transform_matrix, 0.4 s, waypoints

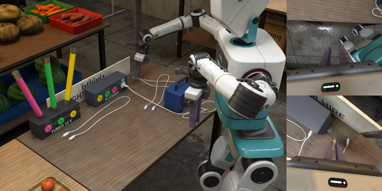R 495 -472 49, 21 -5 -98, -26 -96 -1, 12. L 271 200 232, 0 0 -100, -50 -86 0, 29. Base. Camera 486 1322 1068, -1 -84 -54, -100 2 0
right matrix: 0.943 -0.262 0.207 0.495 -0.258 -0.965 -0.048 -0.472 0.212 -0.008 -0.977 0.049; gripper: 0.012
left matrix: 0.865 -0.502 -0.001 0.271 -0.502 -0.865 -0.001 0.200 0.000 0.002 -1.000 0.232; gripper: 0.029
base: 0.000 0.000 0.000

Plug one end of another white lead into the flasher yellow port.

right matrix: 0.893 -0.386 0.230 0.494 -0.394 -0.919 -0.011 -0.382 0.215 -0.081 -0.973 0.069; gripper: 0.000
left matrix: 0.865 -0.502 -0.001 0.271 -0.502 -0.865 -0.002 0.200 0.000 0.002 -1.000 0.232
